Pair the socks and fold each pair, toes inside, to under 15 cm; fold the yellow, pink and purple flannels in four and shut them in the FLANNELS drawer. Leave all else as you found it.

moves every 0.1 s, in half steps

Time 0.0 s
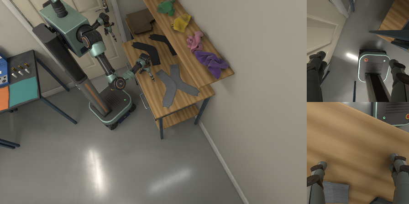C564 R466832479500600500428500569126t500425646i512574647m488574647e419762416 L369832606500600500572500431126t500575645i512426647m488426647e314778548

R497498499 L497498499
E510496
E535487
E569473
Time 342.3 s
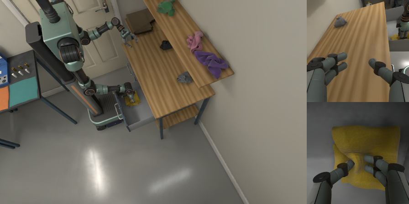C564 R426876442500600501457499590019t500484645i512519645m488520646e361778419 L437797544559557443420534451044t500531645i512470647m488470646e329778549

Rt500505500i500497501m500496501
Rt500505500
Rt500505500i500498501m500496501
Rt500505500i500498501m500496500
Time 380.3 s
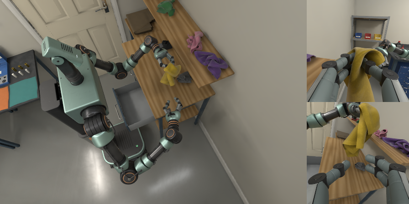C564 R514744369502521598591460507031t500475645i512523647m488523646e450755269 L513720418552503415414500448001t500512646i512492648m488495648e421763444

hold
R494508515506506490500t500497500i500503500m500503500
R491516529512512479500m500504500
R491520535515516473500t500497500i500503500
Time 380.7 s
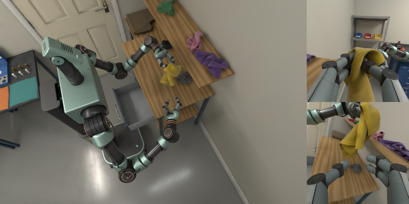C564 R514747373509515598587451499036t500473646i512526647m488526646e446759271 L513720418552503415414500448001t500512646i512492648m488495648e421763444

R491518535513516471500
R491520535513516471500
R493520536515516472500
R493520536515516473500
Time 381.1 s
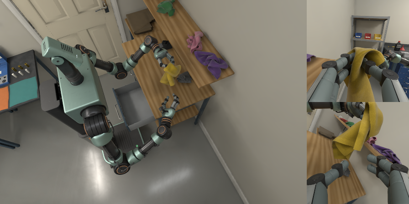C564 R513751380522501597574435484038t500472646i512527647m488527646e435769282 L513720418552503415414500448001t500512646i512492648m488495648e421763444

R493520536515514473500
R491520535515514473500
R493520536515516473500
R493522536513516473500
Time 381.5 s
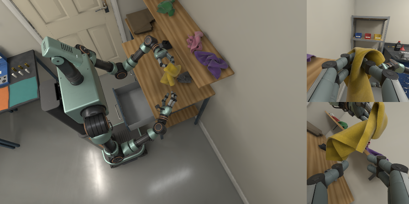C564 R512755388532486594558425468038t500472646i512527647m488527646e423776298 L513720418552503415414500448001t500512646i512492648m488495648e421763444

R493522536513516471500
R493520534513516471500
R493518534515514473500
R496506528508508484500
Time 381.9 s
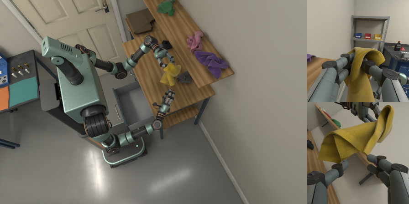C564 R511759395537470588539420455038t500472646i512527647m488527646e415779313 L513720418552503415415500448001t500512646i512492648m488495648e421763444

R498492523
R498486521
R499484519
R499484519
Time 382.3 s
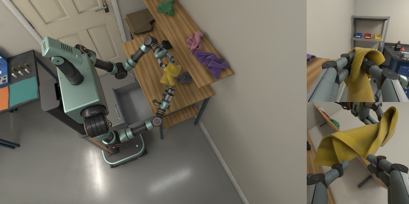C564 R511757399538469587538419455038t500472646i512527647m488527646e415779320 L513720418552503415414500448001t500512646i512492648m488495648e421763444

R497484518
R498490512
hold
hold
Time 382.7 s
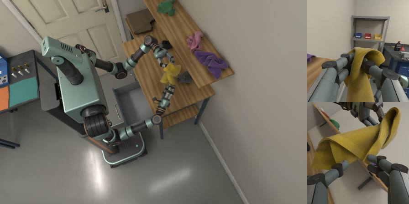C564 R511755402537470588538419455038t500472646i512527647m488527646e415778323 L513720418552503415414500448001t500512646i512492648m488495648e421763444

hold
hold
hold
hold
R499500497
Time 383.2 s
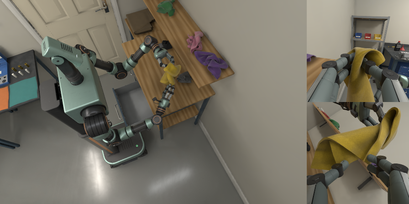C564 R511755402537470588539419455038t500472646i512527647m488527646e415778323 L513720418552503415414500448001t500512646i512492648m488495648e421763444

hold
hold
hold
hold
R501490498
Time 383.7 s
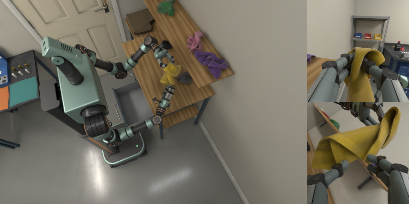C564 R512756401537470588539419455038t500472646i512527647m488527646e415779323 L513720418552503415414500448001t500512646i512492648m488495648e421763444

R504482495
R507480494
R507482494501500498500
R507480498
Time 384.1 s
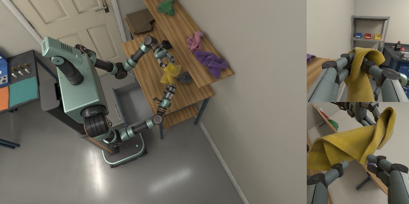C564 R513752400537469588538419455038t500472646i512527647m488527646e417779322 L513720418552503415414500448001t500512646i512492648m488495648e421763444

R507480503
R509480505
R509480505
R507480505
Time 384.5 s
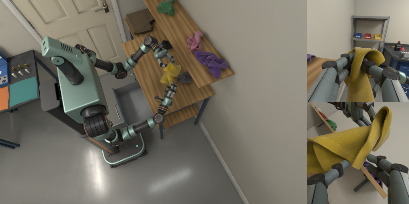C564 R515749401537469588538419455038t500472646i512527647m488527646e420779323 L513720418552503415414500448001t500512646i512492648m488495648e421763444

R507482505
hold
R500494500
hold
hold
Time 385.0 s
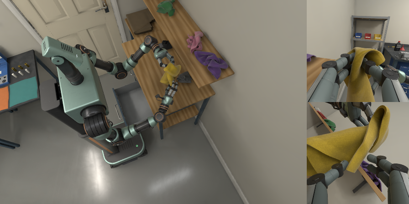C564 R517746402537469588538419455038t500472646i512527647m488527646e421778324 L513720418552503415414500448001t500512646i512492648m488495648e421763444

Rt500504500i500496500m500496500
Rt500505500i500495500
Rt500505500i500495500m500496500
Rt500505500i500495500m500496500
Rt500505500i500495500m500496500
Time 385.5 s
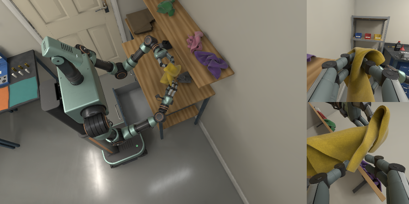C564 R517746402537469588538419455027t500478645i512521647m488523646e421778324 L513720418552503415414500448001t500512646i512492648m488495648e421763444

Rt500505500i500495500m500496500
Rt500505500i500495500m500496500
Rt500505500i500495500m500496500
Rt500505500i500495500m500496500
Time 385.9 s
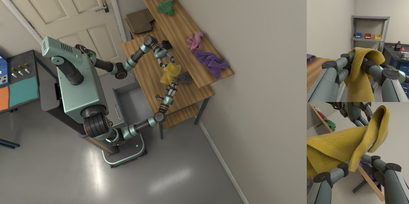C564 R517746402537469588538419455016t500484645i512516647m488518646e421778324 L513720418552503415414500448001t500512646i512492648m488495648e421763444

Rt500505500i500495500m500496500
Rt500505500i500495500m500496500
Rt500505500i500495500m500496500
Rt500505500i500495500m500496500
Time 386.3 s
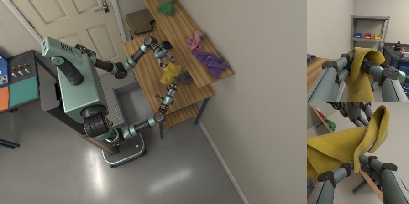C564 R517746402537469588538419455005t500490645i512510647m488513646e421778324 L513720418552503415414500448001t500512646i512492648m488495648e421763444

Rt500505500i500494500m500496500
Rt500505500i500494500m500496500
Rt500506499i500493499m500495500
Rt500502499i500492499m500494500
Ri500496498m500493499
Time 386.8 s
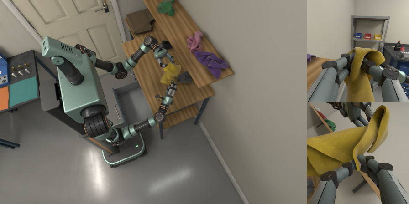C564 R517746402537469588538419455000t500491647i512506649m488510648e421778324 L513720418552503415414500448001t500512646i512492648m488495648e421763444

Ri500496498m500492499
Rm500492499
hold
Rt500512495i500490496m500492496
Rt500521490i500483492m500486492
Rt500527485i500479489m500481489
hold
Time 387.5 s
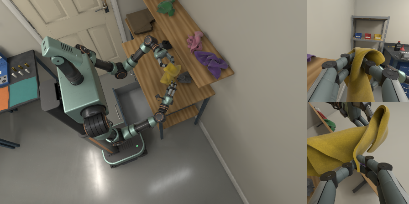C564 R517746402537469587538419455000t500492646i512504647m488505647e421778324 L513720418552503415414500448001t500512646i512492648m488495648e421763444

hold
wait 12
R499484491494496510500 L496500500
R500470483485492522500 L495504502
R502464477482492525500 L494504504
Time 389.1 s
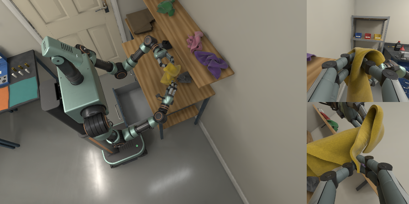C564 R517743400537479591547420462000t500492646i512504647m488505647e423779321 L513721419552503415414500448001t500512646i512492648m488495648e421763445

R502464477484492526500 L495504502
R503464480484492526500 L495504502
R503464480483490528500 L494504504
R503466480483490528500 L494504504
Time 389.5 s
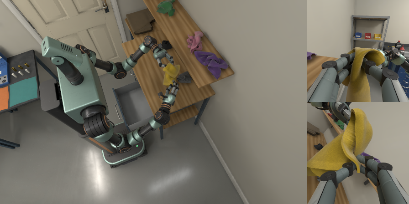C564 R518736396533497594564427476000t500493646i512504647m488505647e434777312 L512722420552503415415500448001t500512646i512492648m488495648e420764445

R502464479483492528500 L494504504
R502464479485492527500 L494504504
R503464482484492526500 L494504504
R500460494484492524500 L494506504
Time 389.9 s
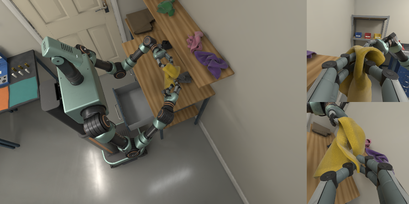C564 R519729392526515595578439488000t500493646i512504647m488505647e449772305 L511724420552503415414500448001t500512646i512492648m488495648e418764446

R498452506485492522500 L495510502502500501500
R496450511487492523500 L492512503
R498450512488492521500 L492510503
R498450512486492520500 L493510502502500501500
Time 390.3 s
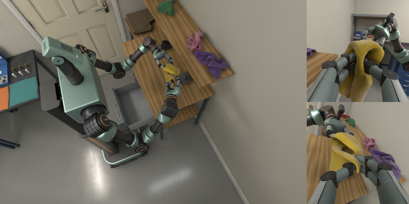C564 R519720394517527595587451498000t500493646i512504647m488505647e463766311 L511726421552504415415500448001t500512646i512492648m488495648e417765447

R496450511486494520500 L494510500
R496448511485494522500 L494510500502500501500
R498450512487492523500 L493510502502500501500
R498450512488492521500 L493510502
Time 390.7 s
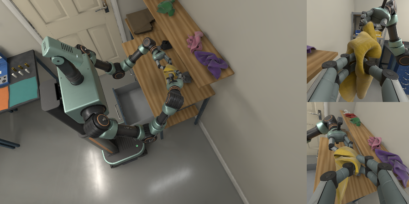C564 R518710397507539592594467507000t500493646i512504647m488505647e475756322 L510729421552506415415500448001t500512646i512492648m488495648e415766447

R496454509486494518500 L493510502502500501500
R496468505491496512500 L496506500
hold
hold
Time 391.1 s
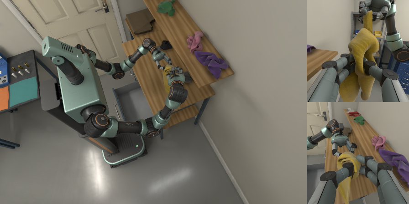C564 R518706398501545589596474512000t500493646i512504647m488505647e481748329 L510730421552506415415500448001t500512646i512493648m488495648e415767446

hold
hold
L497504503
hold
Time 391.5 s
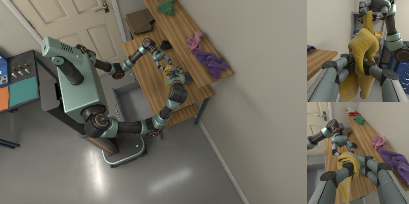C564 R518706398501545589596474512000t500493646i512504647m488505647e481748329 L510730421552506415415500448001t500512646i512493648m488495648e415767446

hold
Lt500475487i500520490m500521489
Lt500484491i500511493m500512493
L496504505t500500497i500495497m500494497
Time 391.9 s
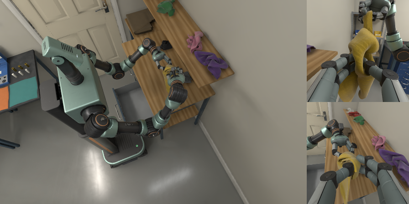C564 R518706398501545589596474511000t500493646i512504647m488505647e481748329 L510730421552506415415500448002t500512646i512492647m488494648e415767446

Lt500512499i500484499m500482498
Lt500515500i500482501m500482499
Lt500514501i500486501m500485500
Lt500506500i500494500m500493500
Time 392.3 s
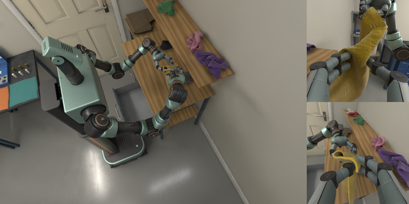C564 R518705398502544590596474511000t500493646i512505647m488505647e481748328 L509731422552506415415500448034t500527646i512475647m488476646e414767447

Lt500501500i500499500m500498500
Lt500499500
Lt500497500i500502500m500501500
L496496500t500499500i500501500
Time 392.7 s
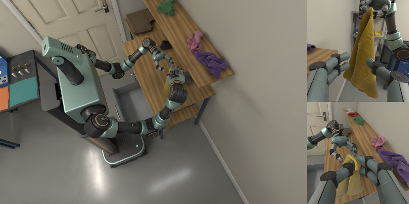C564 R518705398502544590596474511000t500493646i512505647m488505647e481748328 L509731422552506415415500448033t500525645i512476647m488475646e414767447

Li500499500
L497498503t500501500i500499500
L497498503
L495498509
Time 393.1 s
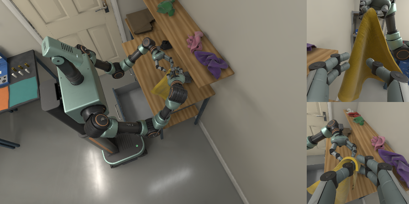C564 R518705398502544590596474511000t500493646i512505647m488505647e481748328 L509730422552506415415500448033t500526645i512475647m488476646e414767448

L486500520
L476504536
L471506542
L472508545
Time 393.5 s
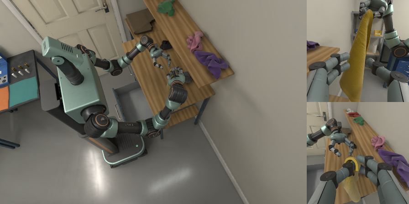C564 R518705398502544590596474511000t500493646i512505647m488505647e481748328 L505732430552507415415500448033t500526645i512475647m488476646e410767454

L472508545
L473510541
L474534529508496495500
L475560514518492488500
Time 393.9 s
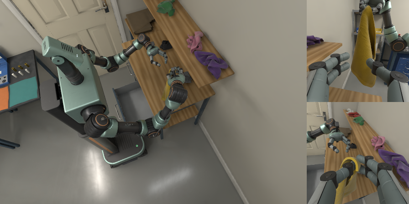C564 R518705398502544590596474511000t500493646i512505647m488505647e481748328 L500738438554509416416505446033t500526645i512475647m488476646e402766463

L476574506522490483500
L476574506522490483500
L476578506522490483500
L477578508521490485500
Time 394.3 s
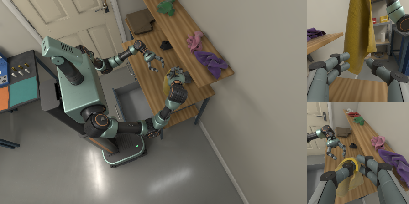C564 R518705398502544590596474511000t500493646i512505647m488505647e481748328 L495754439561514422422524443033t500526645i512475647m488476646e389770461

L478574507521488485500
L478570507521490485500
L484544502512494490500
hold
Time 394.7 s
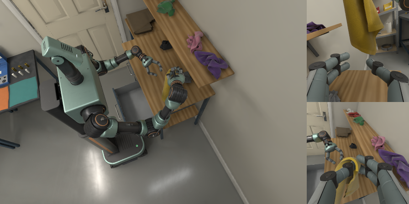C564 R518705398502544590596473511000t500493646i512505647m488505647e481748328 L492766441567517428428537441033t500526645i512475647m488476646e379773459

hold
hold
hold
hold
